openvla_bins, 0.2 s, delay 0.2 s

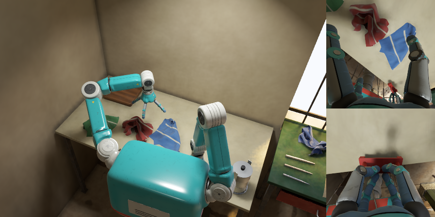R 169 325 1603, 0 71 71, 20 69 -69, 11, tips 0 -11 123, 13 0 123, 0 13 124, -13 0 123. L -81 -2 1726, 0 71 71, 36 -66 66, 126, tips 0 73 123, 96 0 109, 0 -73 123, -96 0 109. Base. Camera 1460, 0 -71 -71

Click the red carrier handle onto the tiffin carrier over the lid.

128 126 126 128 128 128 0 128 128 127 127 128 126 128 127 126 129 128 126 128 128 128 128 128 128 255 128 128 128 128 128 128 128 128 128 128 128 128 128 128 128
